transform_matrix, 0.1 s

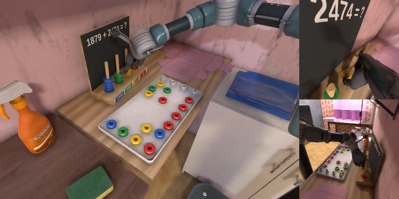R 677 -19 65, 31 21 -93, 55 -84 0, 20, tips 15 23 125, 15 69 125, 6 45 63, -10 42 56, -22 42 51. Camera 170 425 457, 48 -59 -65, -74 -67 6
matrix: 0.774 0.549 0.314 0.677 0.509 -0.836 0.206 -0.019 0.376 0.001 -0.927 0.065; gripper: 0.020; thumb: 0.015 0.023 0.125; index: 0.015 0.069 0.125; middle: 0.006 0.045 0.063; ring: -0.010 0.042 0.056; little: -0.022 0.042 0.051

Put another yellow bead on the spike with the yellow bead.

matrix: 0.774 0.549 0.315 0.677 0.509 -0.836 0.206 -0.019 0.376 0.001 -0.927 0.065; gripper: 0.022; thumb: 0.015 0.021 0.124; index: 0.016 0.070 0.125
